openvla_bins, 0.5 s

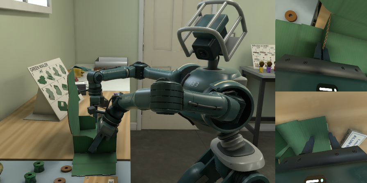R -211 135 1413, -1 98 17, -12 -17 98, 48. L -170 213 1059, -55 83 14, -12 -24 96, 3. Base. Camera 481, 2 -97 -23

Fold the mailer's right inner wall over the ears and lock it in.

130 101 111 128 128 128 106 128 128 128 128 128 128 0 128 128 128
